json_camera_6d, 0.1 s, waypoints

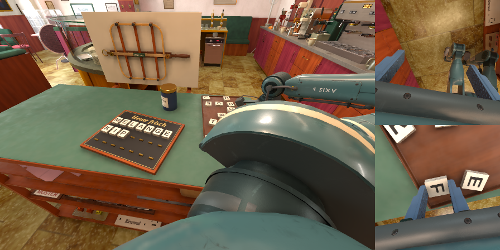R 254 45 538, 0 77 64, 20 -63 75, 36. L -430 305 -19, 0 77 64, 57 -53 63, 110. Base. Head -55 40. Camera 412, 0 -77 -64
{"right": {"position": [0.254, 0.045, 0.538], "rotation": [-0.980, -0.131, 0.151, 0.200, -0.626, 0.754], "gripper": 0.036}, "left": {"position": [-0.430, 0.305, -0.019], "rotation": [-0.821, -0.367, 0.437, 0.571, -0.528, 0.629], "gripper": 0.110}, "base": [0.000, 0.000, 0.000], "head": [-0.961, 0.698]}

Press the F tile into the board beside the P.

{"right": {"position": [0.236, 0.029, 0.524], "rotation": [-0.980, -0.129, 0.151, 0.199, -0.627, 0.753], "gripper": 0.027}, "left": {"position": [-0.430, 0.305, -0.020], "rotation": [-0.821, -0.367, 0.437, 0.571, -0.528, 0.629], "gripper": 0.110}, "base": [0.000, 0.000, 0.000], "head": [-0.955, 0.698]}
